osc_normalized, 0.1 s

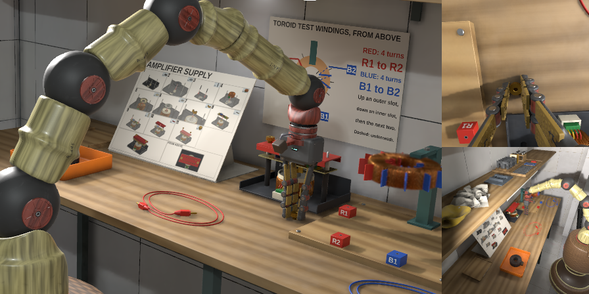R 699 -129 22, -1 0 -100, 4 100 0, 19. Base. Camera -681 -995 585, 76 60 -25, 63 -77 6

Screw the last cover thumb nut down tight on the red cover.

[0.006, -0.010, 0.053, 0.000, 0.002, 0.028, 0.85, 0.000, 0.000, 0.000]
